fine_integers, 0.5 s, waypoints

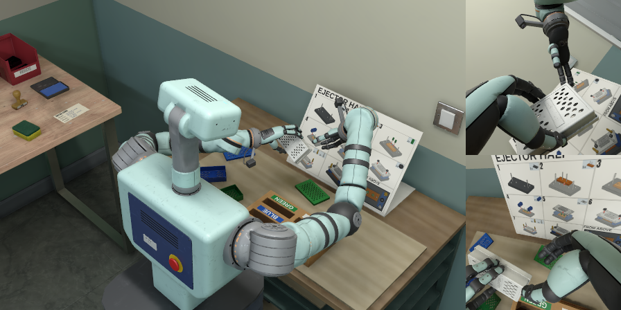R 556 18 262, -43 72 -55, 78 -1 -62, 46, tips 13 10 104, 18 69 105, 4 68 105. L 519 99 237, 67 -30 -69, -59 36 -73, 57, tips 13 -6 104, 18 -75 105, 3 -76 105. Base. Camera -638 -813 1353, 55 56 -62, 70 -71 -2
55581,1820,26215,-17343,-12703,-1134,4564,1281,1018,10436,1800,6855,10531,359,6829,10509,51881,9887,23692,-12745,21777,-8854,5686,1273,-591,10441,1760,-7513,10532,339,-7561,10501,0,0,0

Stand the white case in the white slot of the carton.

54635,3026,25493,-17323,-12663,-1110,4604,1281,969,10447,1796,6877,10532,358,6849,10513,51862,9807,23778,-12716,21776,-8915,4133,1320,-2820,10227,1687,-6115,10440,346,-6758,10409,0,6,-1
